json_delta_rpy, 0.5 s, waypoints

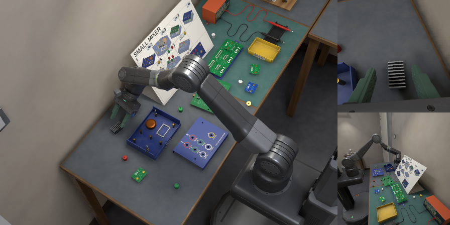R 724 122 61, 13 68 -72, 98 -19 0, 54. Base. Camera -75 752 1652, 34 -41 -85, -83 -56 -6

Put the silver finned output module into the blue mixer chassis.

{"arm": {"position": {"x": 6.5, "y": 12.9, "z": -35.1}, "rotation": {"roll": 0.4, "pitch": 0.1, "yaw": -0.4}}, "base": {"forward": -0.1, "left": 0.1, "turn_left": 0.0}}
